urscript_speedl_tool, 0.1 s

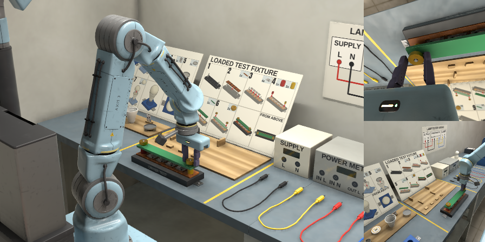R 9 663 1359, 0 100 0, -72 0 69, 35. Camera 736, 0 37 93, 100 1 0

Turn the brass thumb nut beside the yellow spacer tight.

speedl(in_tool([0.032, 0.000, 0.001, 0.03, -0.02, -1.84]), a=5)
rq_move(131)
